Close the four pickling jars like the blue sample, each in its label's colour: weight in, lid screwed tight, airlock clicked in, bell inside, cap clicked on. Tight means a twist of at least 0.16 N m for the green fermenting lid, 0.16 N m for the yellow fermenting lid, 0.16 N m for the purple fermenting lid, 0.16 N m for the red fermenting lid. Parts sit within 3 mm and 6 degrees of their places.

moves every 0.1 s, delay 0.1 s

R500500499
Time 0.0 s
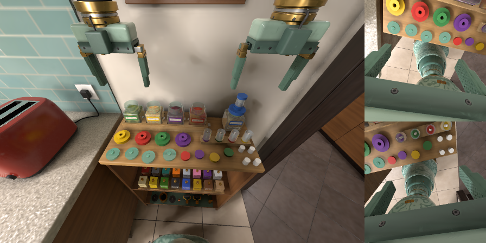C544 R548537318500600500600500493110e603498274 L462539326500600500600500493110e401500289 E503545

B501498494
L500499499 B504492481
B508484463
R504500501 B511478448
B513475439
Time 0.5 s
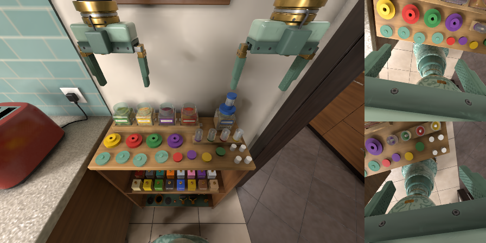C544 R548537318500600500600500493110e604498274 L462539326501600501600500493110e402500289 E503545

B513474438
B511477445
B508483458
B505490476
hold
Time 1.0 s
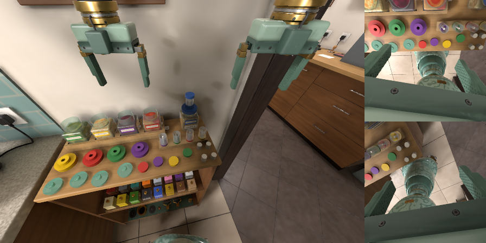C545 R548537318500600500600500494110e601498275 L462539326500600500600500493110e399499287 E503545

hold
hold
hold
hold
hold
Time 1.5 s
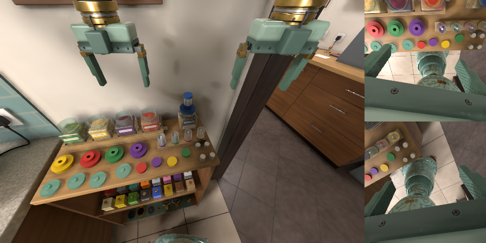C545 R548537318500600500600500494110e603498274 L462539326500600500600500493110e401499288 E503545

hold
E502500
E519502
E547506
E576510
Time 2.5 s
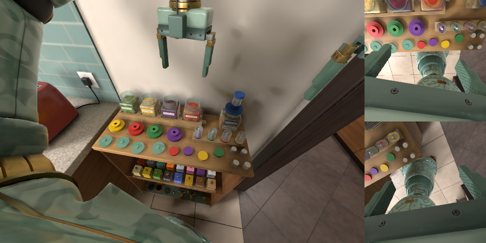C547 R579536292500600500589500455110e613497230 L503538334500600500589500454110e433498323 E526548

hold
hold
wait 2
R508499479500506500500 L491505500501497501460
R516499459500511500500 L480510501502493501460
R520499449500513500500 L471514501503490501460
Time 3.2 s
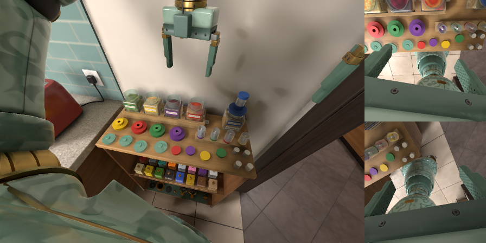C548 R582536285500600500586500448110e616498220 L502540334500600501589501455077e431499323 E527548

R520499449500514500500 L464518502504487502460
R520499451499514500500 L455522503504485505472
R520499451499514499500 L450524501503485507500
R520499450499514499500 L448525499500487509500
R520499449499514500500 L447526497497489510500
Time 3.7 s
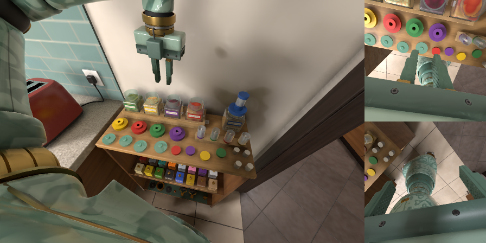C548 R592536259500600501571500429110e623505195 L481551335492599506597510478024e412505320 E527548

R520499450499514500500 L448526498495492510500
R519499453499513499500 L448527500495495509500
R511499470499509499500 L450528501495499503500
R504500489 L453529502496503496500
R500500499 L459528503498505491500
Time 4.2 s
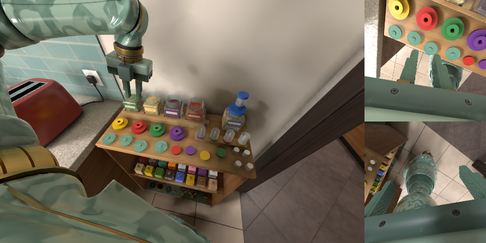C548 R600536239500600501555501416110e623514179 L454565336481598498597518486024e393519313 E527548

L465525502500505488500
L473519500502504488500
L480514499503503491500
L489508499502502496500
hold
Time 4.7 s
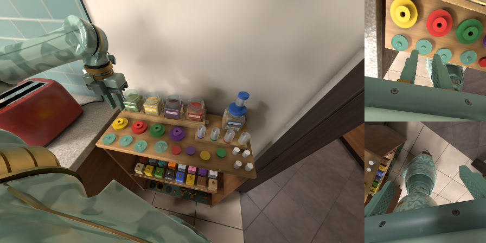C548 R600536239500600500555500416110e624514179 L440576336499600499598501479024e380535300 E527548

L500500500500500500500
L500499500
L499499498
L494500493
L489502486
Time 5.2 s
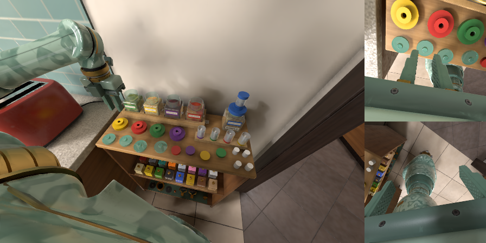C548 R600536238501600500555499416110e623514179 L438576336500600500598500479024e378538297 E527548

L482509481
L477517480
L474527483
L474534488e492530466
L477537494e496529471
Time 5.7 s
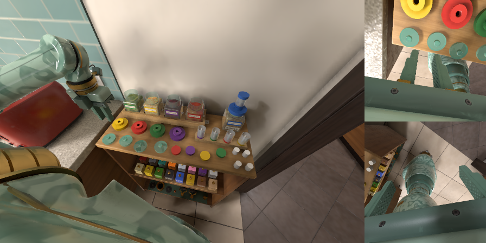C548 R600536239501600500555500416110e624514179 L427586327500600500598500479024e372551282 E527548

L481536499e499524477
L486531501e499514483
L491524501
L496513501
L499504501
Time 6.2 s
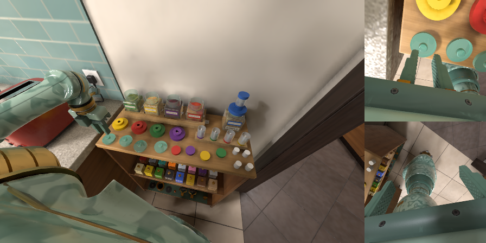C548 R600536238501600500555500416110e624514179 L419602327500600500598500479024e372559274 E527548

hold
hold
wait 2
L499509499
L498519498e499501494
L498520499501500500500e498496495
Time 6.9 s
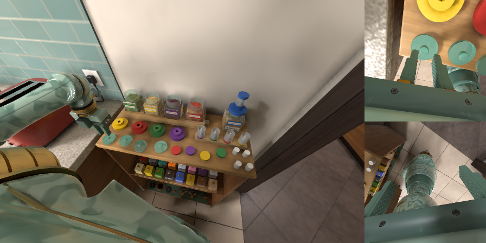C548 R600536238501600500555499416110e623514179 L419605327500600500598500479024e371559273 E527548

L499515500e498494498
L500508500e499497499
Le500500499
L500500499
hold
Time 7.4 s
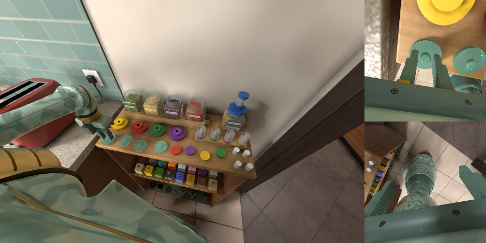C548 R600536239501600500555499416110e623514179 L419610327500600501598500479024e371558272 E527548

L500500500500500500488
hold
hold
hold
L500498499
L500492500
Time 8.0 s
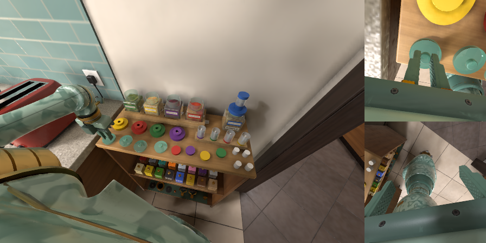C548 R600536239501600500555499416110e623514179 L419610327500600501598501479017e371558272 E527548

L500484501
L503476505
L506470510
L510466519e503482527
L513465526e507479535
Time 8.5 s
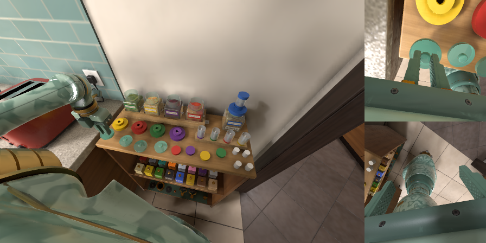C548 R600536239501600500555499416110e624514179 L420601329500600501598500479017e371553276 E527548

L515465531e510476538
L516468533
L517471535
L517474537
L517478539
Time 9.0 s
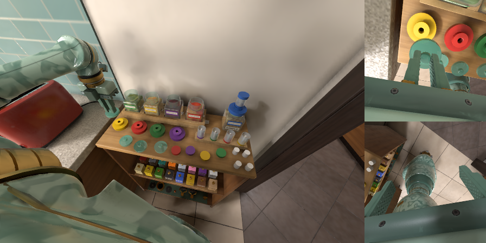C548 R600536239501600500555499416110e624514179 L429582347500600500598500479017e379537299 E527548

L517483541
L515489541
L514495538
L511500532
L508503525
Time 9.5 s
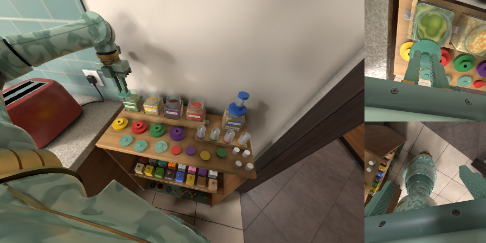C548 R600536239501600500555499416110e623514179 L438576368500600500598500479017e392527314 E527548

L503502514e510493507
Le502496501
hold
hold
hold
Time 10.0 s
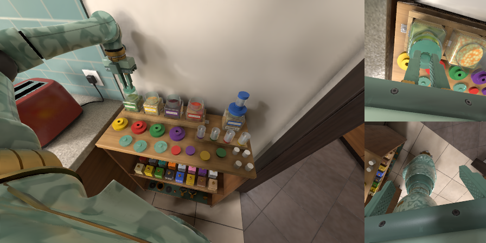C548 R600536238501600500555499416110e624514179 L439577373500600501598500479017e395525316 E527548

hold
L500503499
L501507498
L501513498
L500518499
L499518500
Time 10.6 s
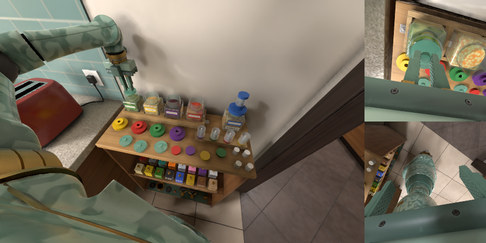C548 R600536238501600500555499416110e623514179 L440581372500600500598500479017e394527316 E527548

L499514500
L500508499
hold
hold
hold
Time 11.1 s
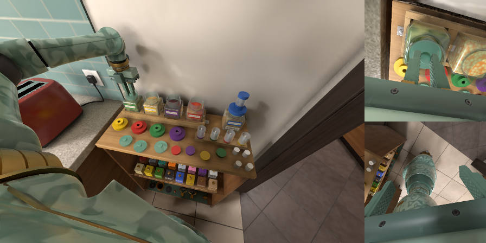C548 R600536238501600500555499416110e623514179 L440586372500600501598500479017e394528316 E527548

L499500500500500500510
L499500500500500500508
hold
hold
L500497499
L500487500
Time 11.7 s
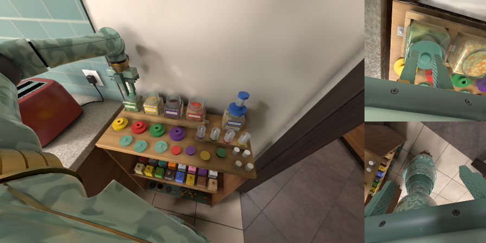C548 R600536238501600500555499416110e623514179 L439586372500600501598500479025e394528316 E527548

L500477497
L500474484
L500478469
L500490457
L499504450
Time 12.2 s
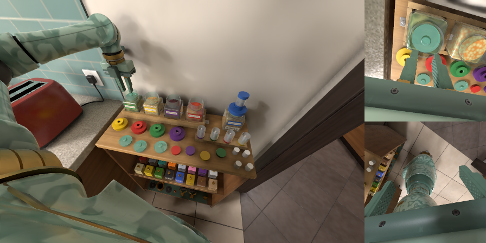C548 R600536238501600500555499416110e623514179 L439576364500600501598500479025e388528310 E527548

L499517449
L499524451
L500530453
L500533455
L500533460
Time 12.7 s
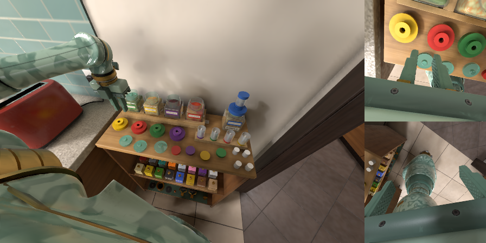C548 R600536238500600500555499416110e623514179 L439585341500600502598501479025e379537299 E527548

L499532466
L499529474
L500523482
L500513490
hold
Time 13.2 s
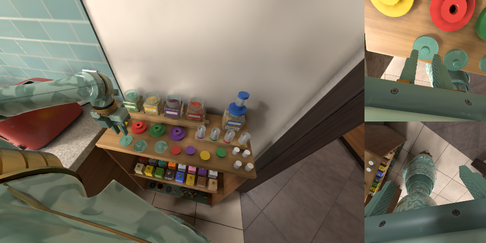C548 R600536238501600500555499416110e623514179 L438602324499600501598501479025e374543290 E527548

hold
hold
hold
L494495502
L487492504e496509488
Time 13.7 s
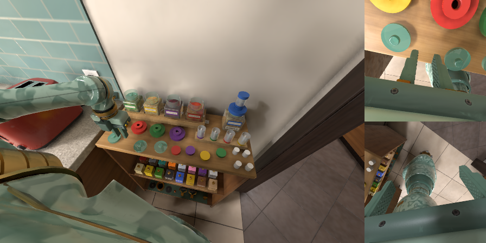C548 R600536238501600500555499416110e623514179 L438602324500600501598501479025e374543289 E527548

L478494506
L473499508
L473504508
L480507506500500500500
L489505503
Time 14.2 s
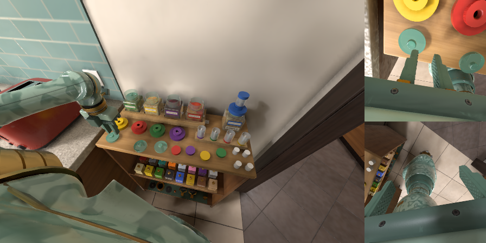C548 R600536238501600500555500416110e624514179 L427601328500600501598500479025e371548281 E527548

hold
hold
hold
hold
L495503501
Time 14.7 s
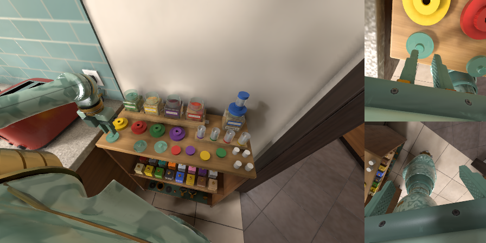C548 R600536238501600500555499416110e623514179 L424602329500600501598500479025e371548279 E527548

L490507502e500507494
L492511502
L497513501
L500514500
L500513499e500494502
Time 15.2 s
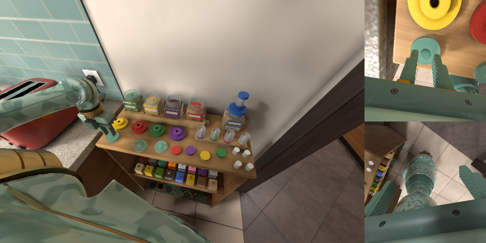C548 R600536238501600500555499416110e623514179 L422608329500600501598500478025e371550278 E527548

L499508499
hold
L500500500
hold
L500500500500500500488
hold
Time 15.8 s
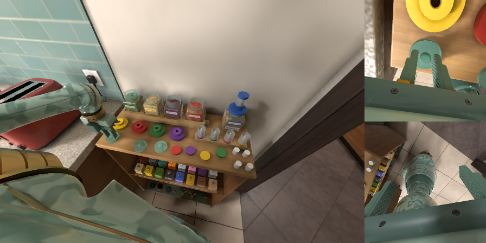C548 R600536239501600500555499416110e623514179 L422610329500600501598500479017e371549278 E527548

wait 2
L500498500
L500492500
L501484500
L505475503
L510468509
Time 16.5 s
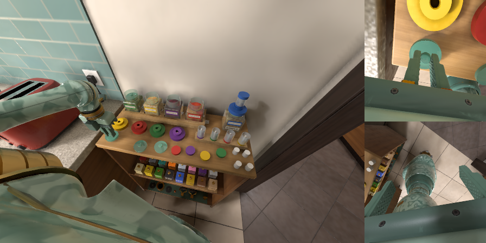C548 R600536239501600500555499416110e624514179 L422606330500600501598500479017e371547279 E527548

L519465517
L527465524
L531467528
L533470529
L534473530
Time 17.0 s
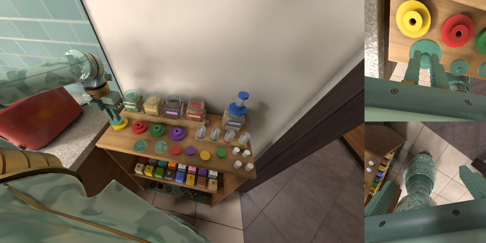C548 R600536238501600500555499416110e623514179 L433590339500600500598500479017e376539294 E527548

L536475531e529477540
Re500500499 L537478532e533475537
L537482533e536476534
L535488532
L533493530
